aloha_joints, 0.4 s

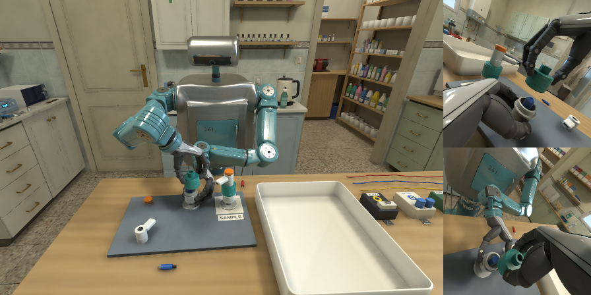R joints 88 22 -49 66 100 -107 -74, 546 -129 136, 5 2 -100, -51 86 -1, 40, tips 15 19 124, 24 74 125, 6 74 125. L joints 57 -5 -83 96 -27 -95 155, 523 -132 44, 70 -60 -38, -65 -76 -1, 37, tips 15 -19 125, 21 -72 125, 4 -71 126. Torso joints 231. Camera 1135 -111 518, -89 12 -44, 13 99 0
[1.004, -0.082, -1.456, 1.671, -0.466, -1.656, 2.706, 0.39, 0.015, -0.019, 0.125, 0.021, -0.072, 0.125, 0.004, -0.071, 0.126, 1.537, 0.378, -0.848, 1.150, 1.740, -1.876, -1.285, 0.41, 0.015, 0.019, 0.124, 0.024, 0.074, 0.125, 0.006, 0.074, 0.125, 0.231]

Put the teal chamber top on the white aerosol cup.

[1.002, -0.081, -1.458, 1.668, -0.468, -1.654, 2.709, 0.20, 0.017, -0.045, 0.118, 0.020, -0.057, 0.121, 0.004, -0.063, 0.123, 1.644, 0.377, -1.095, 1.075, 1.936, -1.941, -1.534, 0.26, 0.017, 0.046, 0.117, 0.023, 0.060, 0.122, 0.005, 0.060, 0.121, 0.230]
